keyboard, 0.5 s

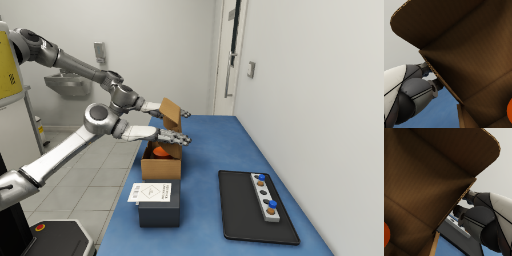R -93 367 596, 42 91 3, 91 -42 4, 40, tips 31 105 101, 26 156 104, 5 166 110, -19 157 105. L -97 366 823, 40 92 2, -91 40 -7, 41, tips 30 -103 103, 25 -155 104, 4 -166 110, -19 -156 105. Base. Camera 480, 2 40 92, 100 -4 0

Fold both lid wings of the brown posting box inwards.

R> a31 f10 s8 q5 l3 index 2 -2 3 L> a34 f11 w1 e4 l4 x3 thumb 0 -1 0 index 4 1 0
